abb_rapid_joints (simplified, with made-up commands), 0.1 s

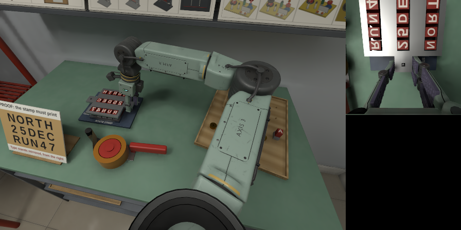R joints 23 99 -88 104 -78 79 -10, 657 290 851, -1 19 -98, 100 1 0, 35. Torso joints 611. Base. Head 12 49. Camera 232 16 1336, 64 14 -76, 21 -98 0
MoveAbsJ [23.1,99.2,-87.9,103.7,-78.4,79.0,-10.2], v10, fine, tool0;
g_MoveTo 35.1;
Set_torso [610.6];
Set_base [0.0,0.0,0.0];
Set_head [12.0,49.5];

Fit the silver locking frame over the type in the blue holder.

MoveAbsJ [23.4,98.4,-88.5,104.1,-79.2,78.1,-10.2], v60, fine, tool0;
g_MoveTo 27.0;
